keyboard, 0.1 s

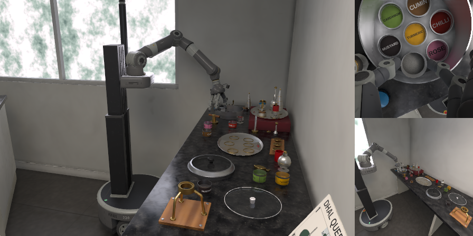R 329 549 2107, 23 94 -24, -69 -2 -72, 50, tips 0 -38 176, 30 111 168, 0 35 178, -30 110 168. Base. Camera 604, 0 29 96, 100 1 0

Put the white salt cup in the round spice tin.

> x15 index 0 1 0
